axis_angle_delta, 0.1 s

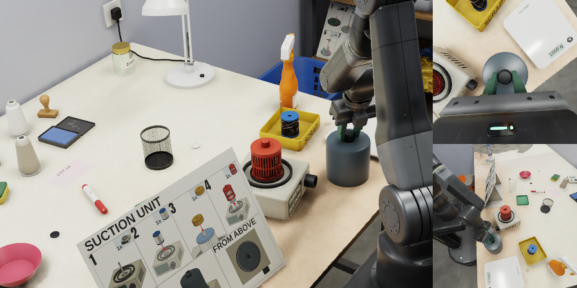R 396 -318 131, 25 -18 -95, -57 -82 0, 31. Camera -373 1040 1157, 56 -62 -56, -78 -63 -8

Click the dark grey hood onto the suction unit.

position: 0.1 0.1 1.9; rotation: 0.16 -0.99 0.03 0.1; gripper: 2.1
